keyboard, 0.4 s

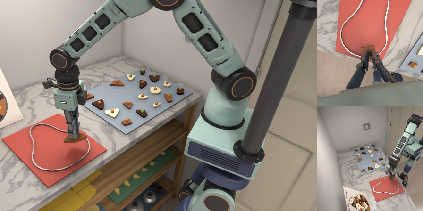R -233 623 710, 1 100 -1, 11 1 99, 12. Base. Camera 719, 5 56 82, 100 -10 0

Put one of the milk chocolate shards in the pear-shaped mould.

> a23 f19 s65 q2 x12
